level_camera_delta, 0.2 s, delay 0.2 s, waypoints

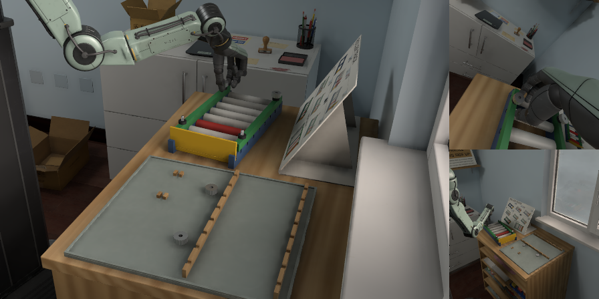R 29 581 1441, 0 100 0, 56 -1 83, 31, tips 20 34 149, 32 87 151, 8 80 150, -13 48 79. Base. Camera 668, 2 49 87, 100 -4 0

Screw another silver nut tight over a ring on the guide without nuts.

R514501500499501500496t499499500i498493498m500499500r500500501 B500500499
